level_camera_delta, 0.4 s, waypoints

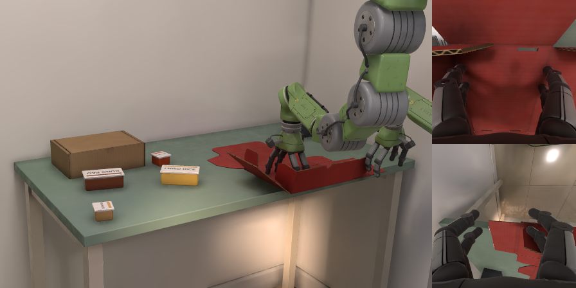R 559 592 1748, 4 96 29, -84 19 -51, 85, tips 18 -50 147, 18 51 147, -18 51 147, -18 -50 147. L 241 620 1681, 0 100 0, -53 0 85, 126, tips 19 75 146, 18 -74 146, -18 -75 146, -18 75 146. Base. Camera 634, 1 30 96, 100 -3 0

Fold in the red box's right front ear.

R441507542475498512501t500500500i500500500m500500500r500500500 L501512498500499500493t500495502i500510504m500511504r500495502
